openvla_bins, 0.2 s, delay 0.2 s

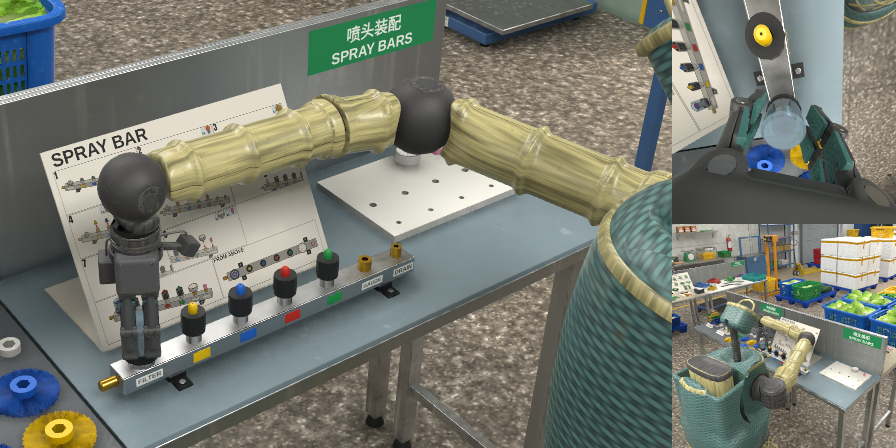R -267 148 1530, -5 84 54, 18 54 -82, 54. Base. Camera 1050, 4 -84 -54

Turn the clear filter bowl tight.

128 128 129 128 127 127 87 128 128 128
